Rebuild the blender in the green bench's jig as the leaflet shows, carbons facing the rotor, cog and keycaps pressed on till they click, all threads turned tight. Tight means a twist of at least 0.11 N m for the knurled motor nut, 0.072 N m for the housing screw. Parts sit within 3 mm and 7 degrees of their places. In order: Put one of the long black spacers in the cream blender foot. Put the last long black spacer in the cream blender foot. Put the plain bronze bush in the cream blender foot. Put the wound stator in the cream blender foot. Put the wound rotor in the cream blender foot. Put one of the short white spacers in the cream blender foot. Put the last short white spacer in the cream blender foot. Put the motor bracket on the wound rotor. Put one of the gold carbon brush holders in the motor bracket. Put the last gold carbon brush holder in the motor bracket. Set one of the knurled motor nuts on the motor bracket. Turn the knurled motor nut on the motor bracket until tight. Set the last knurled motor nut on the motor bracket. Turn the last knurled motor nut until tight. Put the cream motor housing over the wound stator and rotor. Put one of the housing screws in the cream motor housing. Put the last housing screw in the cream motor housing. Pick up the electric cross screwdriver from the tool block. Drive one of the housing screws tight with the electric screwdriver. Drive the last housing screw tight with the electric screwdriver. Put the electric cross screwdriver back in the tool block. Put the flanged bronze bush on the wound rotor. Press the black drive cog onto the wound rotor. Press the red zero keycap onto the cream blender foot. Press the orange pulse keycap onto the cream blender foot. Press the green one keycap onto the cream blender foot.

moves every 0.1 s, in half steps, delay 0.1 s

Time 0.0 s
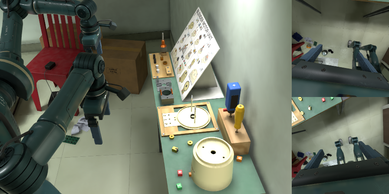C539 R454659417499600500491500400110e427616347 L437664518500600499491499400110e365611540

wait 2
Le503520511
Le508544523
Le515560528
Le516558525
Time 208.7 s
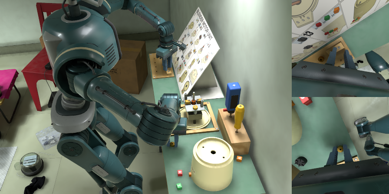C539 R506730462500600500402501519019e494640396 L509721581500600500434500425025e460650635

hold
R503488506
R507474513502502501500
R514458525
R521446538
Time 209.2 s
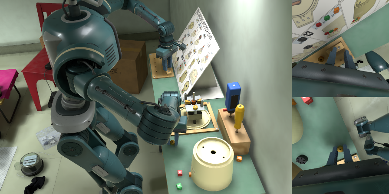C539 R507727463500600501402500520018e495638397 L509721581500600500434500425025e460650635

R528432553
R534424563500502500500
R536420569e540460557
R538420570500502500500e537454558
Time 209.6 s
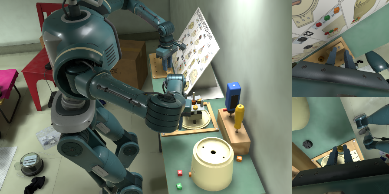C539 R512714473500600501402500520018e500633403 L509721581500600500434500425025e460650635

R538418570
R537420572500502500500
R537430572
R539444573
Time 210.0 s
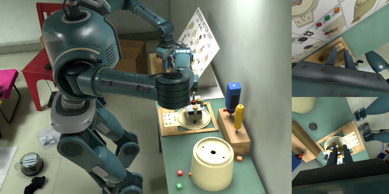C539 R520698487500600500402500522018e507624415 L509721581500600500434500425025e460650635

R539472568500502500500
R533502561
R526530545
R516544529
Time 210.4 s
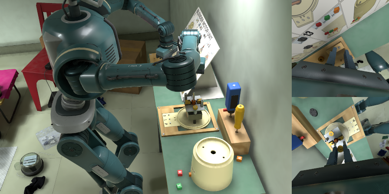C539 R528692503499600500403499523018e513623432 L509721581500600500434500425025e460650635

R508542515501500498500
R504530509
R503518504
R502512501
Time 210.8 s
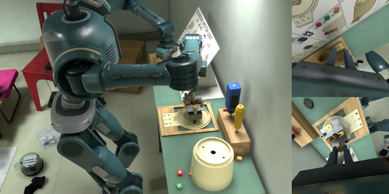C539 R529699506500600500403500523018e514627434 L509721581500600500434500425025e460650635

hold
hold
hold
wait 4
R502502501
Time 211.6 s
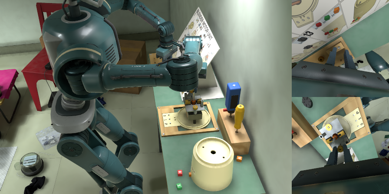C539 R530701506500600500403500523018e514627435 L509721581500600500434500425025e460650635

R502506501
R501508503502502501500
R501508503
R501508503
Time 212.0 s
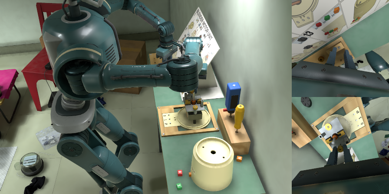C539 R530702507500600501403500524018e514628435 L509721581500600500434500425025e460650635

R501510503
R501510503
R500508500
R500508500
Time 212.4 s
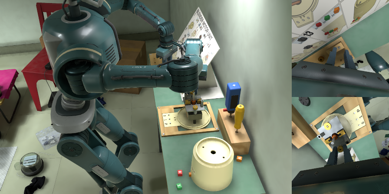C539 R530704507500600501403500524018e515629435 L509721581500600500434500425025e460650635

R500506500
R500506500
R500504500
R500504500
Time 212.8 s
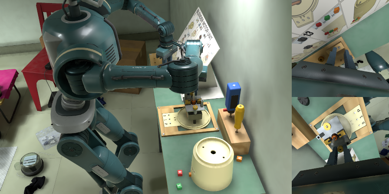C539 R530705507500600501403499524018e515630435 L509721581500600500434500425025e460650635

R500504500
R500506500
R500508500
R500508500
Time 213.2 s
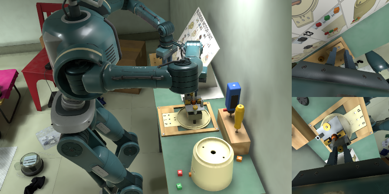C539 R530706507500600501403499524018e515630435 L509721581500600500434500425025e460650635

R500508500
R500508500
R500508500
hold
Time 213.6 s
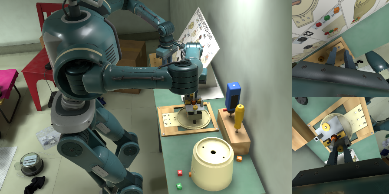C539 R530708507500600501403500524019e515631436 L509721581500600500434500425025e460650635

hold
R502502501500542500500e500492504
R502502501500586500500
R502502501500608500500
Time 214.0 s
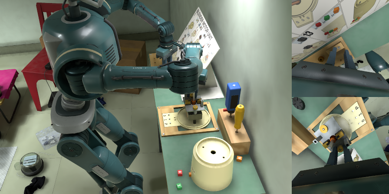C539 R530708507500600501409499542018e515631436 L509721581500600500434500425025e460650635

R502502501500610500500
R502502501503610499500
R502502501503608499500
R502502501502610501500
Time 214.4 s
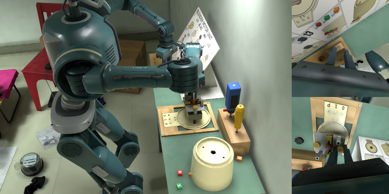C539 R530708507500600501465499594018e515631436 L509721581500600500434500425025e460650635

R502502501500610500500
R502502501500610500500
R502502501502594501510e500492500
R502502501500522500507
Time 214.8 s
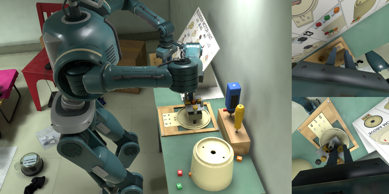C539 R530708507500600501541500591019e515631436 L509721581500600500434500425025e460650635

R500502500500442500500
R498502499498400499500
R501498498500392500500
R500498500500392500500
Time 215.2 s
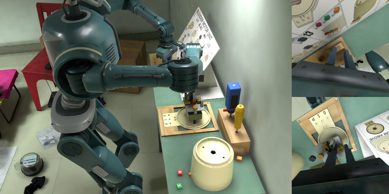C539 R530708507500600500503500600025e515630437 L509721581500600500434500425025e460650635

R500500500500392500500
R500500500498392499500
R500500500498390499500e499496497
R500500500500390500500
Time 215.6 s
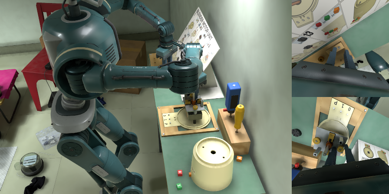C539 R530708507500600500432500573025e515631436 L509721581500600500434500425025e460650635

R500500500500406500486
R500500500500480500500
R500500500500558500500
R500500500502600501500
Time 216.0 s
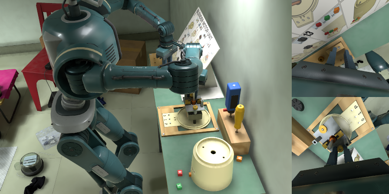C539 R530708507500600501410500543019e515631436 L509721581500600500434500425025e460650635

R500500500502606501500e500496500
R500500500500608500490
R500500500500610500500
R500500500500608500500
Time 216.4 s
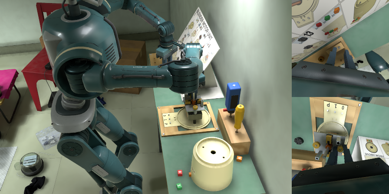C539 R530708507500600501465499594019e515631436 L509721581500600500434500425025e460649635

R500500500502608501500e500494504
R500500500502608501500
R500500500500596500510
R500500500500522500507
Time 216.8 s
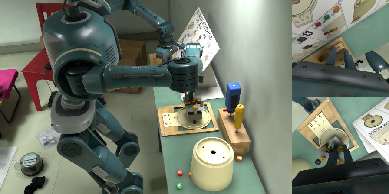C539 R530708507500600501541499591019e515630436 L509721581500600500434500425025e460650635

R500500500500442500500
R500500500500400500500
R500500500500392500500
R500500500498392499500
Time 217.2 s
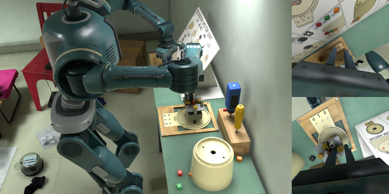C539 R530708507500600501503499600026e515631436 L509721581500600500434500425025e460650635

R500500500498392499500e500496500
R500500500500392500500
R500500500500392500500
R500502500500392500500
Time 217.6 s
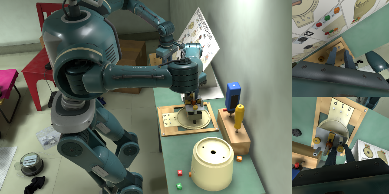C539 R530708507500600501432499573026e515631436 L509721581500600500434500425025e460650635

R500500500500406500486
R500500500500478500500
R500500500500558500500e500494500
R500500500500600500500
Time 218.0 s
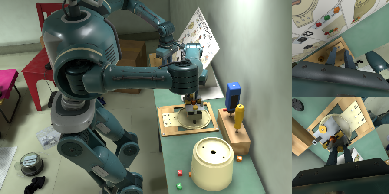C539 R530708507500600501410500543019e515632436 L509721581500600500434500425025e460650635

R500500500500608500500
R500500500502608501500
R500500500502608501490
R500500500502608501500e500492504
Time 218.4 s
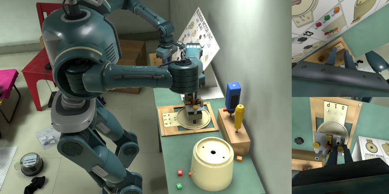C539 R530708507500600501466499594019e515631436 L509721581500600500434500425025e460649635

R500500500500608500500
R500500500500610500500
R500500500500594500510
R500500500500522500507
